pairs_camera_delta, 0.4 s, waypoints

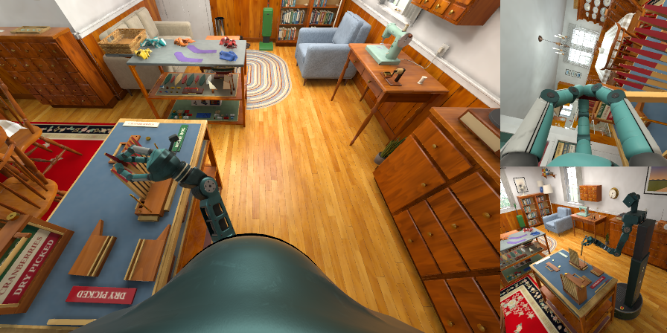R -362 -20 502, -99 -14 2, -9 78 62, 6, tips 0 -7 152, 6 4 152, -17 10 153. Base. Camera 1583, 0 -59 -81

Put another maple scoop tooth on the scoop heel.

position x=-65 y=+52 z=+37 rotation rx=-10.1 ry=-2.4 rz=-7.7 grip=-6 thumb thumb_x=+0 thumb_y=+7 thumb_z=-3 index index_x=-10 index_y=-6 index_z=-6 middle middle_x=+13 middle_y=-8 middle_z=-6 | base forward=+1 left=+0 turn_left=+0.0
